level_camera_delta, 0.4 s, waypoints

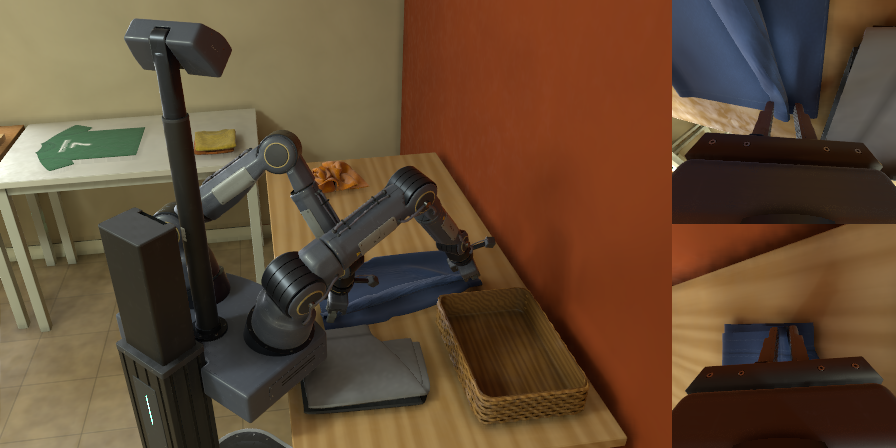R 374 1079 1548, 40 79 47, 22 41 -88, 16. L -42 1082 1374, -21 94 27, 3 29 -96, 28. Base. Camera 1111, -1 50 86, 100 3 0

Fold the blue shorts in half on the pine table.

R501498492484504498516 L501498493490500498502 B500500500
